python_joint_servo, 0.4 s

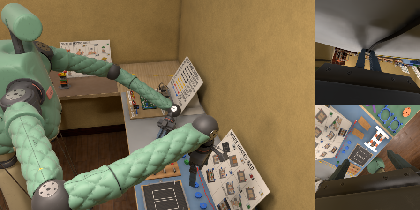R joints 97 75 -89 98 -87 97 -117, 729 -596 433, 0 0 -100, -65 -76 0, 110. L joints 56 33 -81 74 121 -81 75, 725 85 16, -58 -58 -58, 71 -70 0, 14. Torso joints 813. Base. Camera 423 -1307 1246, 17 81 -56, 98 -19 2
right.servo_j([1.699, 1.302, -1.561, 1.705, -1.523, 1.692, -2.035])
right.gripper.move(0.110)
left.servo_j([0.984, 0.575, -1.420, 1.298, 2.107, -1.420, 1.305])
left.gripper.move(0.014)
torso.move(0.813)
base.move(0.000, 0.000, 0.000)

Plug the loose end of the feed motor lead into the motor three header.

right.servo_j([1.699, 1.305, -1.560, 1.709, -1.523, 1.691, -2.033])
left.servo_j([1.098, 0.677, -1.448, 1.451, 2.023, -1.464, 1.357])
left.gripper.move(0.000)
torso.move(0.814)
base.move(0.000, 0.000, 0.001)
